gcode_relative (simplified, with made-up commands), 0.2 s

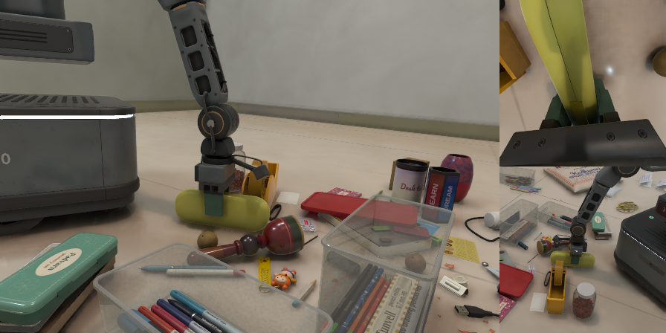R 395 -306 45, 1 0 -100, -64 -77 -1, 34. Camera 129 -930 311, 47 85 -25, 88 -47 5

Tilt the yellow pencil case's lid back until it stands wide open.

G91 G1 X0.2 Y0.2 Z-1.1 A0.0 B0.0 C0.0 S27.3
